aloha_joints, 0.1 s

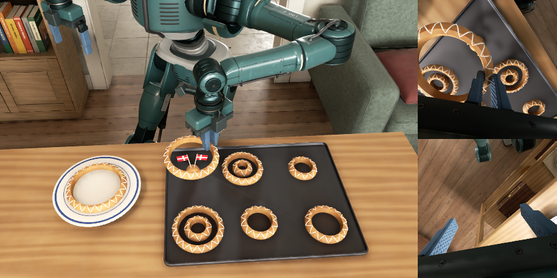R joints 98 47 -75 129 -72 103 -95, 318 -152 239, 0 0 -100, 0 100 0, 110. L joints 110 78 -113 122 -88 86 -66, 362 338 130, 0 1 -100, -94 34 0, 14. Torso joints 364. Base. Camera 904 663 802, -59 -36 -72, -52 86 0
[1.923, 1.357, -1.965, 2.134, -1.541, 1.498, -1.156, 0.13, 1.710, 0.812, -1.303, 2.253, -1.259, 1.792, -1.653, 1.00, 0.364, 0.000, 0.000, 0.000]

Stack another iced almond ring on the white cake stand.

[1.918, 1.156, -1.987, 2.036, -1.496, 1.419, -1.073, 0.09, 1.708, 0.814, -1.304, 2.253, -1.260, 1.790, -1.655, 1.00, 0.365, 0.000, 0.000, 0.000]
